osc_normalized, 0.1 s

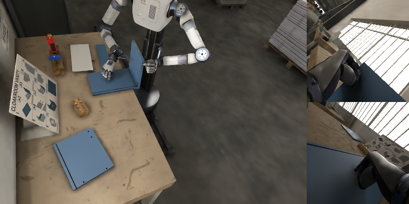R 544 -56 875, 39 8 -92, 90 16 40, 0, tips 21 44 80, 17 51 125, 6 44 75, -10 41 66, -23 39 60. L 480 169 1093, 74 -65 19, -58 -75 -30, 0, tips 21 -44 80, 17 -51 125, 6 -44 75, -10 -40 66, -22 -39 60. Base. Camera 1385 538 1888, -63 -16 -76, -43 89 16

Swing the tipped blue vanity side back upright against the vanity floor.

[0.000, 0.000, 0.000, 0.000, 0.000, 0.000, 1.00, 0.000, 0.000, 0.000, 0.000, 0.000, 0.000, 0.000, 0.000, 0.000, 0.000, 0.000, 0.000, 0.000, 0.000, 0.000, -0.013, -0.001, 0.005, 0.000, 0.000, 0.000, 1.00, 0.000, 0.000, 0.000, 0.000, 0.000, 0.000, 0.000, 0.000, 0.000, 0.000, 0.000, 0.000, 0.000, 0.000, 0.000, 0.000, 0.000, 0.000]
